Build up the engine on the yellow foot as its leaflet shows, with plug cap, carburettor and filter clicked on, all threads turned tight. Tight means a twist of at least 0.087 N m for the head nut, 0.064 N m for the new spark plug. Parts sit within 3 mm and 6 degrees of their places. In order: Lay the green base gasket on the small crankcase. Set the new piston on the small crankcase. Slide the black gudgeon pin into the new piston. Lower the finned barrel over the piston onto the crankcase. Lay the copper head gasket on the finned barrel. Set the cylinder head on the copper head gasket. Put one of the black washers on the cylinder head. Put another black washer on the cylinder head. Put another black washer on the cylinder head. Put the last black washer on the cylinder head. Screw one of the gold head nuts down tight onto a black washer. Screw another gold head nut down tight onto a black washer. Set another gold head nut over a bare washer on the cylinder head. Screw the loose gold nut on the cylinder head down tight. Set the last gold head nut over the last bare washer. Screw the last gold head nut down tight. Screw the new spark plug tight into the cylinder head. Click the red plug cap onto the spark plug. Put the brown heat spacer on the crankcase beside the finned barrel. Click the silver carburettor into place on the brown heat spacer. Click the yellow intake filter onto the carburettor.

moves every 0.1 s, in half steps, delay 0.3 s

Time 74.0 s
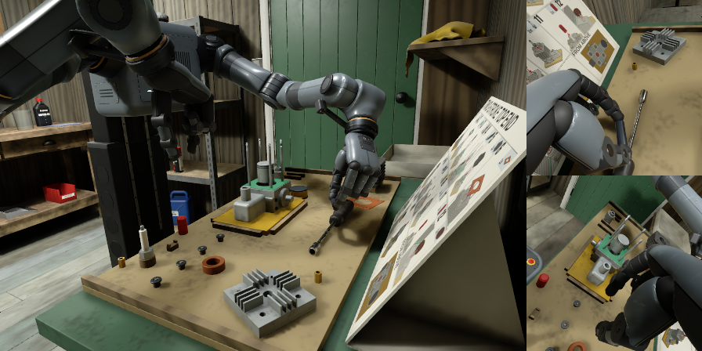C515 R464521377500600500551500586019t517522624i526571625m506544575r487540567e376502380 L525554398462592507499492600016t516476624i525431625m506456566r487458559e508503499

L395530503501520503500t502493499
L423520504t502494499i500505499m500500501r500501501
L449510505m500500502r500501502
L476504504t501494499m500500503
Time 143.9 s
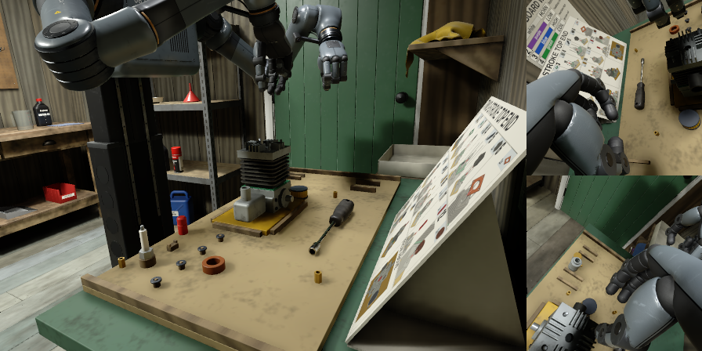C515 R501498440490599489552515584037t517520623i526573625m506573625r487540567e422482389 L542504471500600500500500600010t518472607i526435609m506456575r487460567e503487568

R500490500e500490500
hold
hold
hold
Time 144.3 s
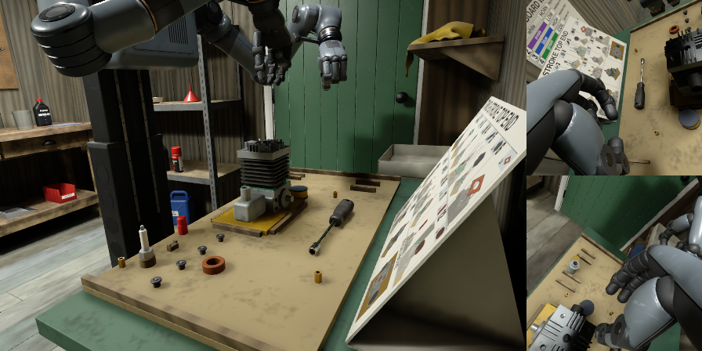C515 R501493440490599489552515584037t517520623i526573625m506573625r487540567e422477389 L542503472500600499500501600010t518472607i526435609m506456575r487460567e501483569

hold
Rt500498501i500503501m500498499
Rt500490502i501512502m500487492
Rt500479501i502523501m500474474
Rt500473498i502526498m500474464
Rt501478497i502519497m500487466
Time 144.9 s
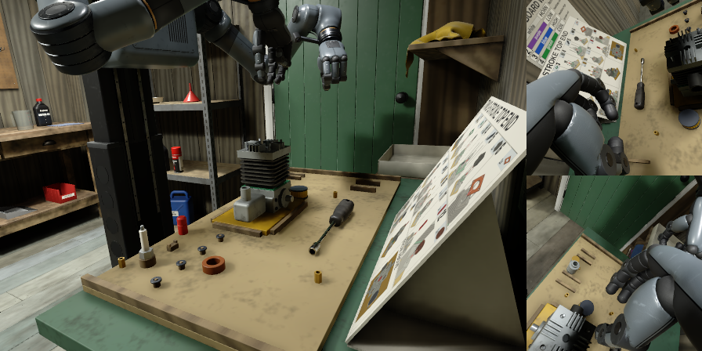C515 R501493440490599489552515584039t517518624i526575625m506572624r487540567e422477389 L542503472500600499500501600010t518472607i526435609m506456575r487460567e501483569

Rm500498480
Rm500499489
Rm500499494
Rt499500500i500499500m500499497
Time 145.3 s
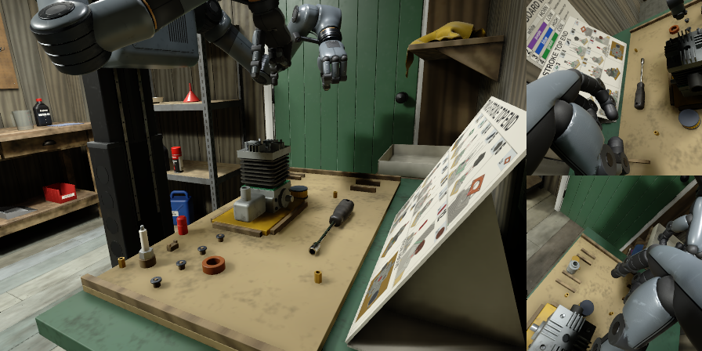C515 R501493440490599489552515584068t517490623i529604624m506544583r487540567e422477389 L542503472500600499500501600010t518472607i526435609m506456575r487460567e501483569

R495504496500502500500t499506502i499494502
R492512490501506498500t500511502i499489501
R487524481499512497500t500511501i499486499
R480536471500516496500t500510499i499490498
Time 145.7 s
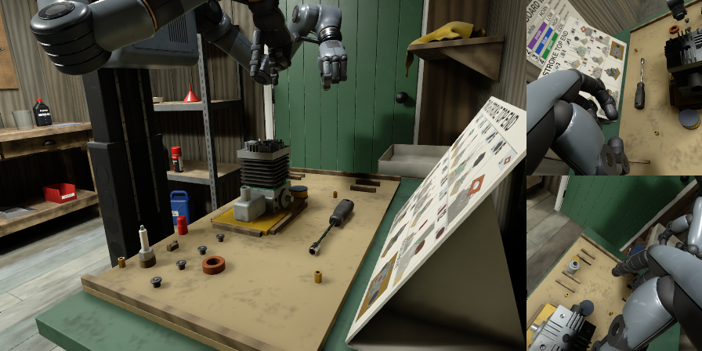C515 R501494440490599489552515584068t517489622i529603624m506544575r487540567e422477389 L542503472500600499500501600010t518472607i526435609m506456575r487460567e501483569

R475542464502518496500t500509494i499491491
R474546462502520496500t500512487i499488485
R474548460500522496500t500512485i499489487
R474550460500522496500t500510489i499490493
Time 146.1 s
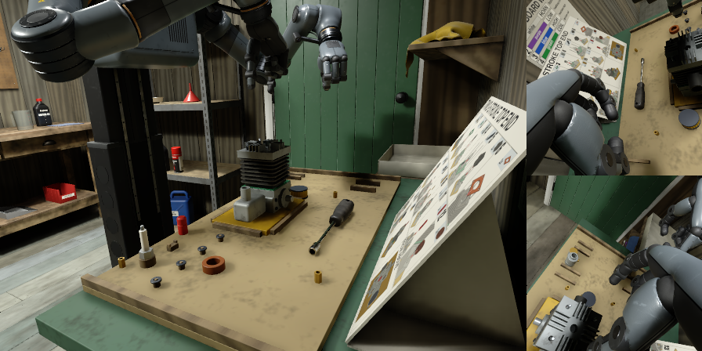C515 R498499435491599490560513579048t517502623i527589623m506544575r487540567e415480388 L542503472500600499500501600010t518472607i526435609m506456575r487460567e501483569

R475550462500522496500t500510496i499490499
R475550462501522498500t500510499i499495500
R475550462501522498500t500509500i499495500
R477550463500522496500t500500499i500497499m500500499
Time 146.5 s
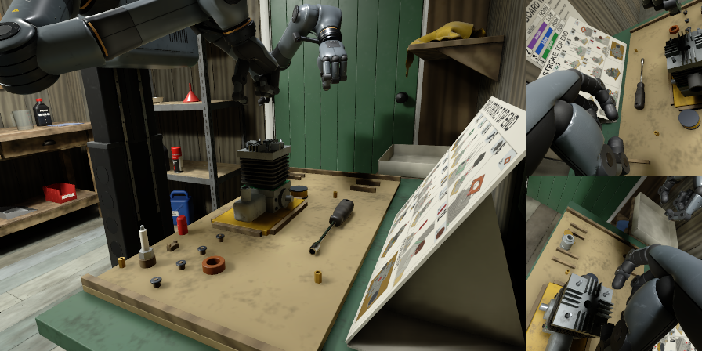C515 R492510427493599492572511568025t517517608i526573609m506544575r487540567e400483387 L542503472500600499500501600010t518472607i526435609m506456575r487460567e501483569

R479552464500522496500t500494500i500499500m500500499
R479552464500522496500t500499500i500498500m500501500
R479552464502520496500t500503500m500500501
R479554464502520496500
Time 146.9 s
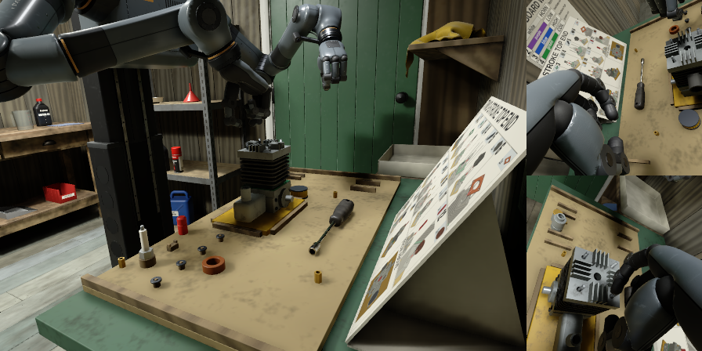C515 R487522417494600493584509554016t517523607i526567609m506544574r487540567e384486390 L542503471500600499500501600010t518472607i526435609m506456575r487460567e501483569

R479554464501522498500i500497499
R478554466501522498500t501509497i499490496m500500497r500500498
R482554468500522496500t500502500i500501500m500500499r500501500
R482556468500522496500r500500501
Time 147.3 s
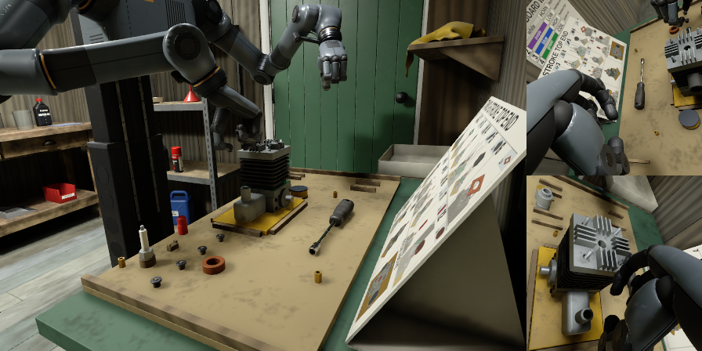C515 R483532411495600495591506542013t517525607i526565609m506544575r487540567e377488393 L542503472500600499500501600010t518472607i526435609m506456575r487460567e501483569

R482556468502522496500m500500501r500500501e474518532
R483558470501522498500m500500501
R483558470501522498500
R483556470502522496500
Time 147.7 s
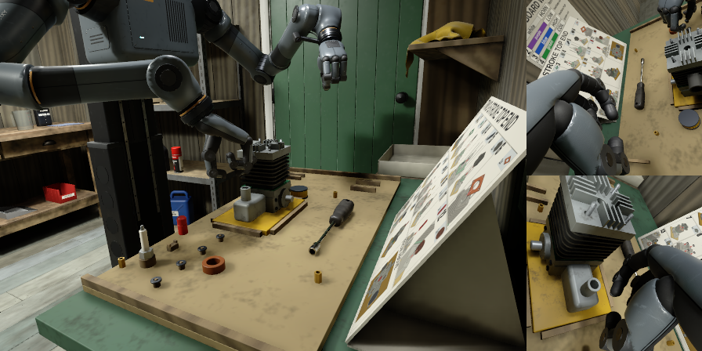C515 R479544403497600496596504527010t517528607i526565608m506544574r487540567e369490398 L542503472500600499500501600010t518472607i526435609m506456575r487460567e501483569

R483556470502522496500
R484554473501520498500
R488542477501516498500
R493528486501510498500
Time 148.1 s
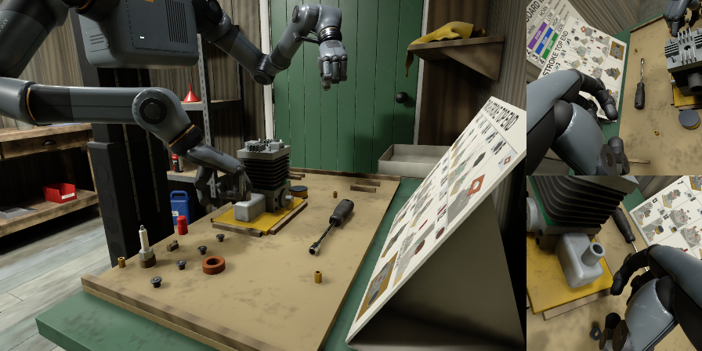C515 R475557397499600499599502510011t517527607i526566609m506544575r487540567e365494404 L542503472500600499500501600010t518472607i526435609m506456575r487460567e501483569

R494516493500506500500
hold
R500500500
hold
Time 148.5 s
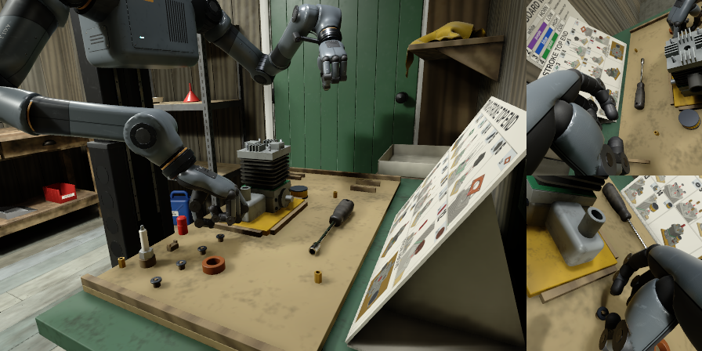C515 R473565393500600500600500500011t517527607i526566609m506544575r487540567e364496409 L542503471500600499500501600010t518472607i526435609m506456575r487460567e501483569

hold
R500506500
R502516501
R502520501
R500520500
R500514500
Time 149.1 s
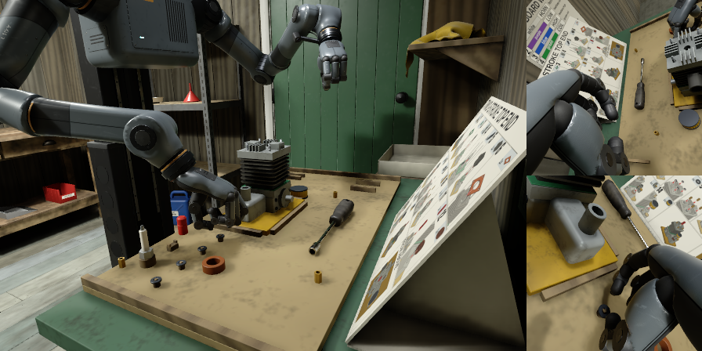C515 R473566392499600500600501499011t517527607i526566609m506544575r487540567e364497409 L542503472500600499500501600010t518472607i526435609m506456575r487460567e501483569

hold
hold
Rt500501500i500499500
Rt500505500i499495500
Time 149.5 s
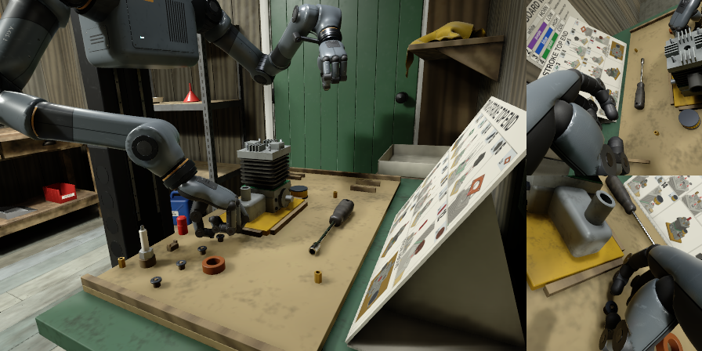C515 R473570392499600500600501499011t517527607i526566609m506544575r487540567e366498410 L542503472500600499500501600010t518472607i526435609m506456575r487460567e501483569

hold
Ri499495500
Ri499495500
Rt500496500i499495500
Ri499495500
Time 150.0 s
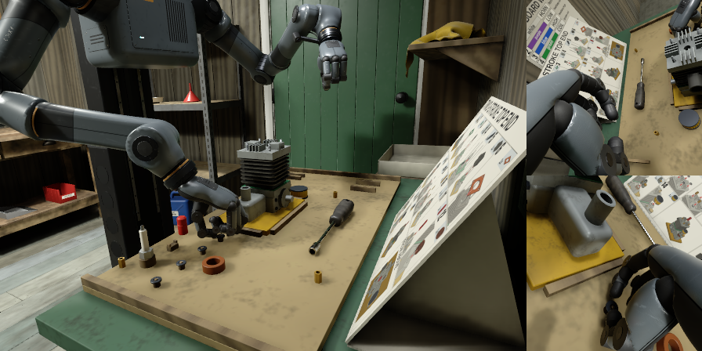C515 R473570393499600500600501499004t517532607i525561609m506544575r487540567e366498410 L542503472500600499500501600010t518472607i526435609m506456575r487460567e501483569

Rt500500499i500499499
Rt501505499i500498498m500500498r500500498
Rt501507498i500496497m500500497r500500497
Rm500500497r500500497
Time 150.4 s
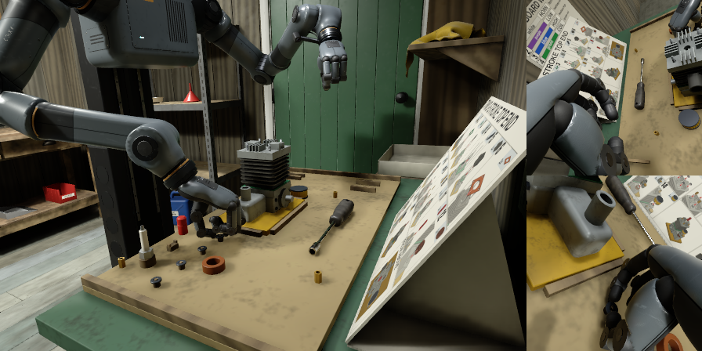C515 R473570393499600500600501499005t517529607i525556609m506544575r487540567e366498410 L542503472500600499500501600010t518472607i526435609m506456575r487460567e501483569

Rt501507498i500494497m500500497r500500497
Rm500500497r500500497
Rm500500497r500500497
Rm500500497r500500497
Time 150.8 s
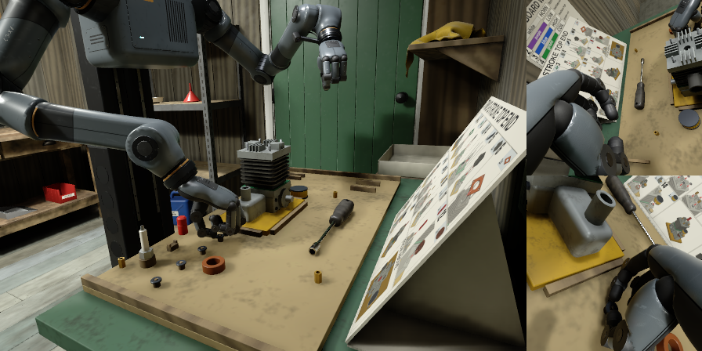C515 R473570393499600500600501499003t517531608i525557609m506544571r487540563e366498410 L542503472500600499500501600010t518472607i526435609m506456575r487460567e501483569

hold
Rt501507497m500500497r500501497
hold
Rm500500497
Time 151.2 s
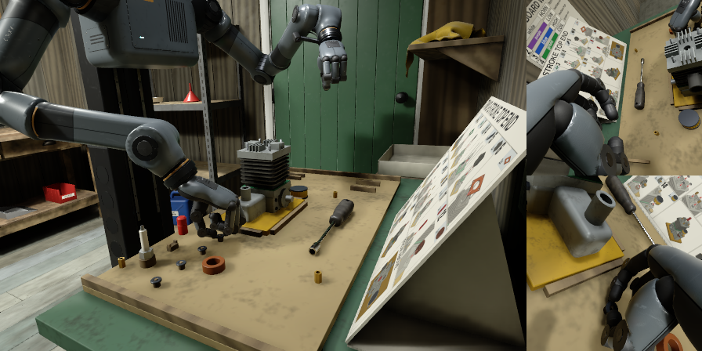C515 R473570393499600500600501499003t517531608i525557609m506544568r487540560e366498410 L542503472500600499500501600010t518472607i526435609m506456575r487460567e501483569

Rm500501498r500501499
hold
hold
hold
hold
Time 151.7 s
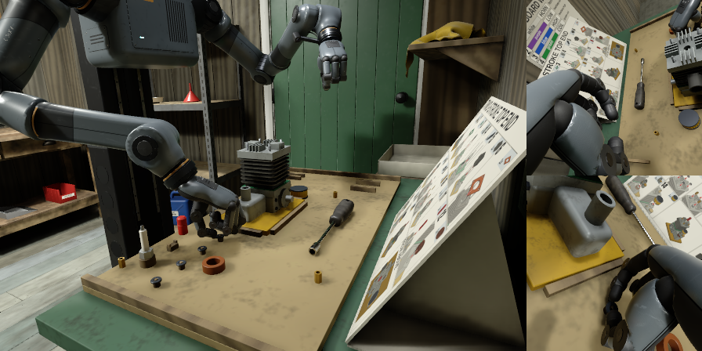C515 R473570393499600500600501499003t517531608i525557609m506545564r487542557e366498410 L542503472500600499500501600010t518472607i526435609m506456575r487460567e501483569

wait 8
R500500500
R500494500
R504484502
R511462509
R523442522
R537422535
R549408542 L500500500
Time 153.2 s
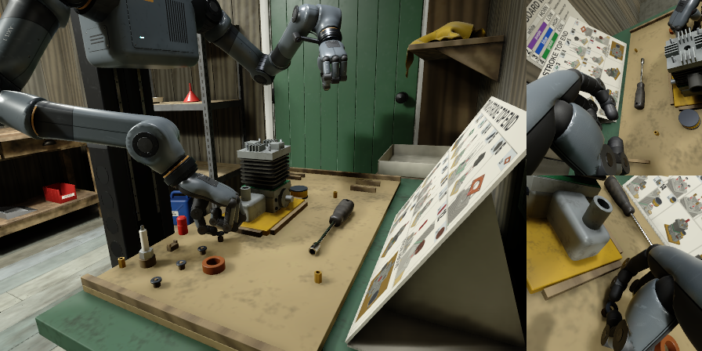C515 R473567393499600500600501499003t517531608i525557609m506545564r487542557e365497410 L542503471500600499500501600010t518472607i526435609m506456575r487460567e501483569

R553402548
R554402551
R555406554
R556412561
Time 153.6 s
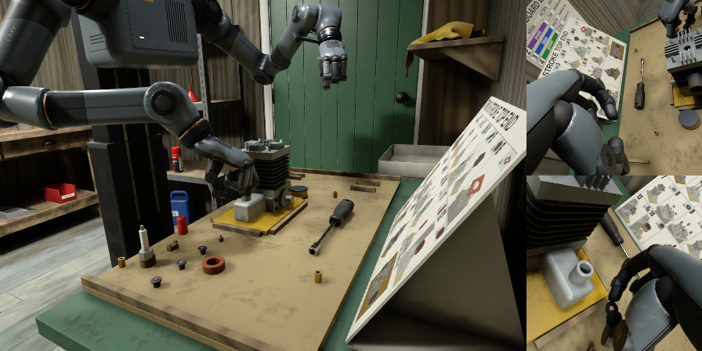C515 R482550401500600499600500499003t517531608i525557609m506545564r487542557e369498409 L542503471500600499500501600010t518472607i526435609m506456575r487460567e501483569

R560426571
R562444581
R558474586
R551498585
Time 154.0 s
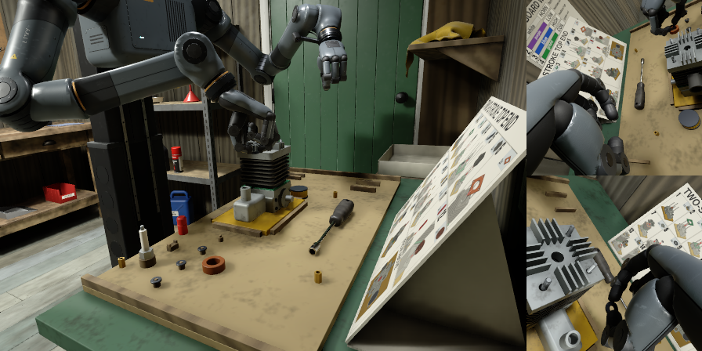C515 R496529415500600499600500499003t517531608i525557609m506545564r487542557e385502408 L542503471500600500500500600010t518472607i526435609m506456575r487460567e502483569

R536512565
R522516543
R510512522
hold
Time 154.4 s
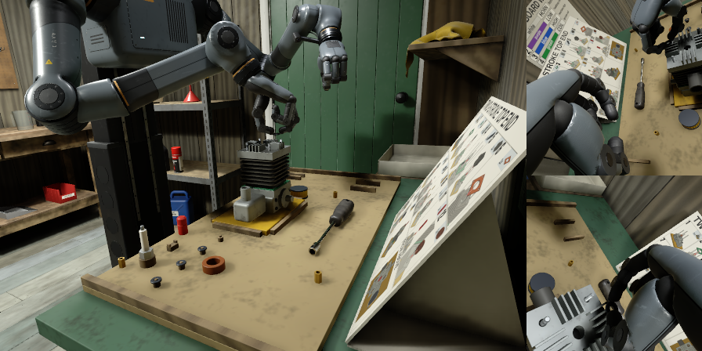C515 R506526431499600500600501499003t517531608i525557609m506545564r487542557e397504412 L542503472500600499500501600010t518472607i526435609m506456575r487460567e502483569

hold
hold
hold
R498502499
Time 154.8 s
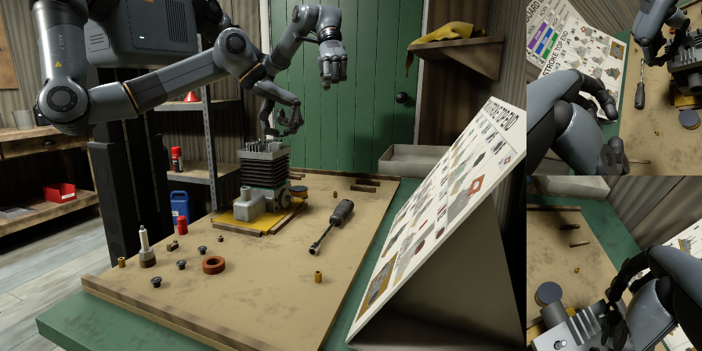C515 R508528435499600500600501499003t517531608i525557609m506545564r487542557e401505414 L542503471500600499500501600010t518472607i526435609m506456575r487460567e501483569

R496504498503500499500
R498506499
R500508500
R500508500
R500508500
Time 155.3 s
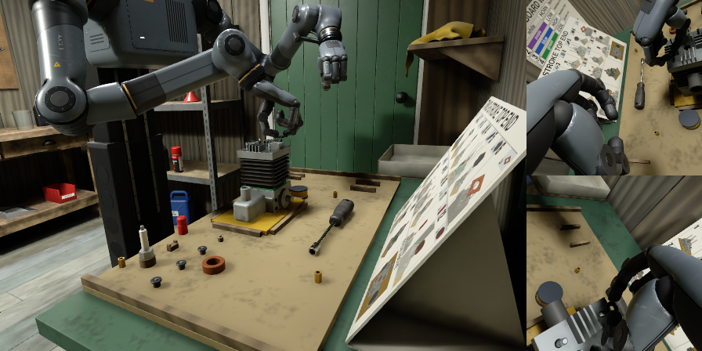C515 R507529434500600501600500499003t517531608i525557609m506545564r487542557e400505415 L542503471500600499500501600010t518472607i526435609m506456575r487460567e501483569

hold
hold
hold
hold
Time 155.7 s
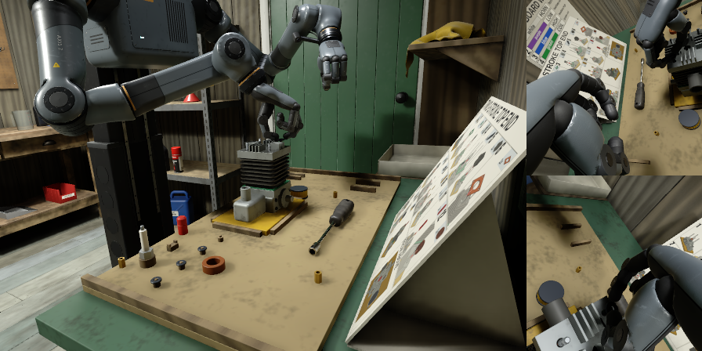C515 R507530435500600501600500499003t517531608i525557609m506545564r487542557e399505415 L542503471500600499500501600010t518472607i526435609m506456575r487460567e501483569

hold
hold
hold
hold
Rt502508497i499495498r500501500
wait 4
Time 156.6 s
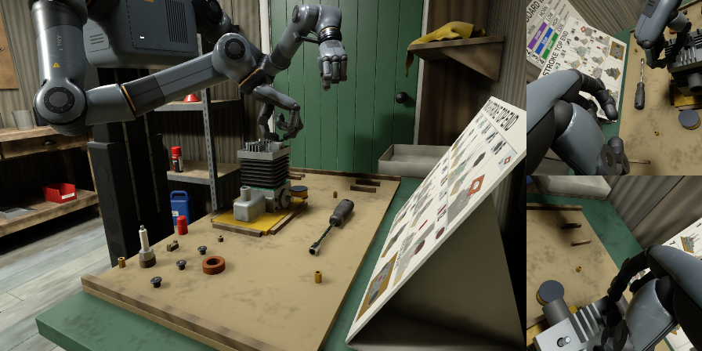C515 R507530435500600501600500499003t517531608i525557609m506545564r486542557e399505415 L542503471500600499500501600010t518472607i526435609m506456575r487460567e501483569

hold
hold
hold
hold
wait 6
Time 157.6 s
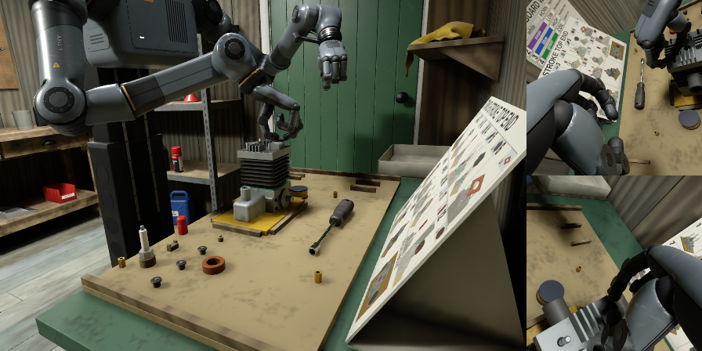C515 R507530434500600501600500499003t517532608i525557610m506545564r486543557e399505415 L542503471500600499500501600010t518472607i526435609m506456575r487460567e501483569

hold
hold
hold
hold
Ri500493496
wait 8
Rt501505498i499495497
Rt500501499i500499499
Rt500499500i500501500
Rt500498500i500502500
